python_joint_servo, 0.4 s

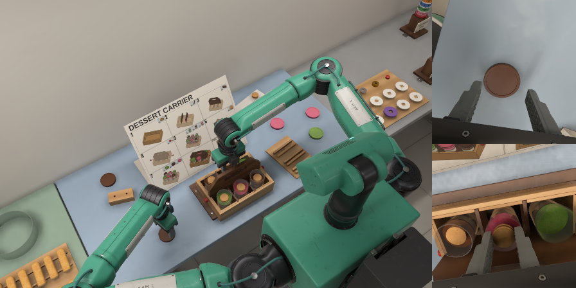R joints 98 14 -101 104 -85 79 89, 488 37 96, -1 0 -100, 1 -100 0, 29. L joints 106 71 -120 129 -95 75 -18, 432 334 52, 1 -1 -100, 96 27 1, 61. Torso joints 563. Base. Camera -158 456 1280, 52 -30 -80, -53 -84 -3
right.servo_j([1.707, 0.246, -1.763, 1.823, -1.479, 1.385, 1.548])
right.gripper.move(0.029)
left.servo_j([1.858, 1.240, -2.090, 2.245, -1.663, 1.310, -0.306])
left.gripper.move(0.061)
torso.move(0.563)
base.move(0.000, 0.000, 0.000)

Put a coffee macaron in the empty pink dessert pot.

right.servo_j([1.708, 0.244, -1.763, 1.822, -1.478, 1.386, 1.548])
right.gripper.move(0.044)
